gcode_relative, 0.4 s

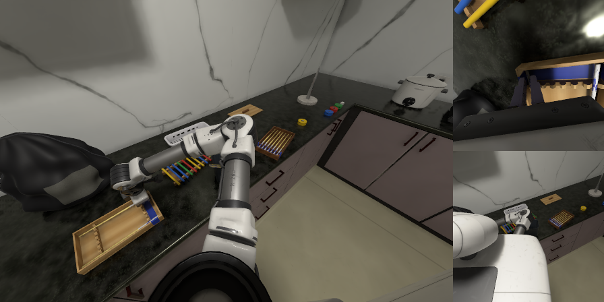R 658 243 907, 30 15 -94, -84 -42 -34, 10. Base. Head -14 43. Camera 251 -19 1477, 71 -17 -68, -24 -97 0

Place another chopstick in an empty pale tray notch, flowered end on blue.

G91 G1 X-2.2 Y-31.9 Z78.4 A-1.1 B0.8 C19.6 S14.0
